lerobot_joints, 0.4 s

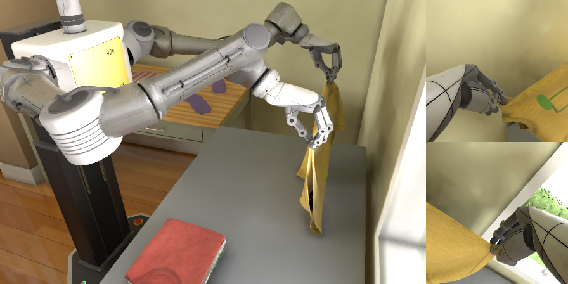R joints 85 45 -59 85 -131 72 -124, 771 -72 316, 27 1 -96, 96 5 27, 0, tips 18 47 131, 24 63 135, 7 63 135, -11 58 131. L joints 53 55 -32 108 38 -81 51, 750 306 318, 27 1 -96, -96 -5 -27, 0, tips 22 -66 127, 29 -57 135, 5 -48 131, -11 -51 131. Torso joints 697. Base. Camera 859 -713 700, -39 76 -53, 90 43 -5
{"right_j1.pos": 84.6, "right_j2.pos": 44.9, "right_j3.pos": -59.2, "right_j4.pos": 85.0, "right_j5.pos": -130.8, "right_j6.pos": 72.1, "right_j7.pos": -123.7, "right_grip.pos": 0, "right_thumb_x.pos": 18.3, "right_thumb_y.pos": 47.4, "right_thumb_z.pos": 131.1, "right_index_x.pos": 23.9, "right_index_y.pos": 62.6, "right_index_z.pos": 134.8, "right_middle_x.pos": 6.6, "right_middle_y.pos": 62.6, "right_middle_z.pos": 134.7, "right_ring_x.pos": -10.9, "right_ring_y.pos": 58.3, "right_ring_z.pos": 131.4, "left_j1.pos": 52.9, "left_j2.pos": 55.3, "left_j3.pos": -32.1, "left_j4.pos": 108.3, "left_j5.pos": 37.8, "left_j6.pos": -81.3, "left_j7.pos": 51.1, "left_grip.pos": 0, "left_thumb_x.pos": 21.8, "left_thumb_y.pos": -66.5, "left_thumb_z.pos": 126.8, "left_index_x.pos": 29.3, "left_index_y.pos": -56.7, "left_index_z.pos": 134.8, "left_middle_x.pos": 5.4, "left_middle_y.pos": -48.0, "left_middle_z.pos": 131.0, "left_ring_x.pos": -11.1, "left_ring_y.pos": -51.2, "left_ring_z.pos": 131.3, "t1.pos": 697.1, "forward.pos": 0.0, "left.pos": 0.0, "turn_left.pos": 0.0}

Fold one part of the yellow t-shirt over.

{"right_j1.pos": 80.6, "right_j2.pos": 47.0, "right_j3.pos": -59.6, "right_j4.pos": 95.5, "right_j5.pos": -134.4, "right_j6.pos": 75.3, "right_j7.pos": -117.0, "right_grip.pos": 0, "right_thumb_x.pos": 20.4, "right_thumb_y.pos": 68.6, "right_thumb_z.pos": 120.7, "right_index_x.pos": 22.0, "right_index_y.pos": 45.7, "right_index_z.pos": 127.7, "right_middle_x.pos": 6.2, "right_middle_y.pos": 54.8, "right_middle_z.pos": 131.2, "right_ring_x.pos": -10.9, "right_ring_y.pos": 58.2, "right_ring_z.pos": 131.4, "left_j1.pos": 45.1, "left_j2.pos": 57.2, "left_j3.pos": -31.1, "left_j4.pos": 117.1, "left_j5.pos": 34.6, "left_j6.pos": -81.8, "left_j7.pos": 55.0, "left_grip.pos": 0, "left_thumb_x.pos": 21.8, "left_thumb_y.pos": -76.3, "left_thumb_z.pos": 120.7, "left_index_x.pos": 21.3, "left_index_y.pos": -41.3, "left_index_z.pos": 127.8, "left_middle_x.pos": 5.4, "left_middle_y.pos": -47.5, "left_middle_z.pos": 130.8, "left_ring_x.pos": -11.1, "left_ring_y.pos": -51.1, "left_ring_z.pos": 131.3, "t1.pos": 697.7, "forward.pos": 0.0, "left.pos": 0.0, "turn_left.pos": 0.0}
